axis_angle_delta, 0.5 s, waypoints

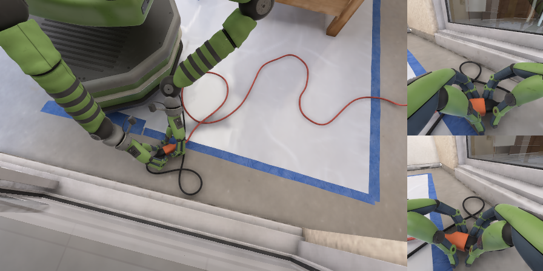R 393 338 24, -37 36 -86, 72 69 -2, 42, tips 12 18 147, 23 75 145, 6 75 145. L 365 361 24, 41 -31 -86, -57 -82 2, 51, tips 10 -13 146, 23 -78 144, 7 -80 145. Camera 592 535 882, -34 -4 -94, -23 97 4

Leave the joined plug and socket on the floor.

right position: 1.2 -0.7 8.0; rotation: 0.02 0.44 0.90 0.1; gripper: 6.2; thumb: 0.3 -1.5 -0.2; index: 0.0 0.5 -0.1; middle: 0.0 0.5 -0.1
left position: -1.2 0.7 8.0; rotation: -0.17 -0.72 -0.67 0.3; gripper: 7.2; thumb: 0.4 1.5 -0.2; index: 0.0 -0.6 0.0; middle: -0.1 -0.6 -0.2
